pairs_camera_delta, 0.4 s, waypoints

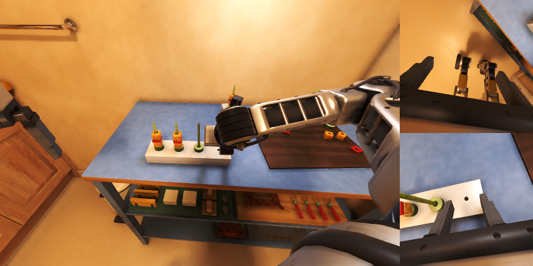R 70 29 488, 2 20 98, 100 3 -3, 46. L -310 49 254, 0 76 65, 90 -29 34, 110. Camera 1256, 0 -76 -65

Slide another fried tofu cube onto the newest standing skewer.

R: position x=+132 y=-49 z=+43 rotation rx=-0.1 ry=+2.6 rz=+1.8 | L: position x=+0 y=+0 z=+0
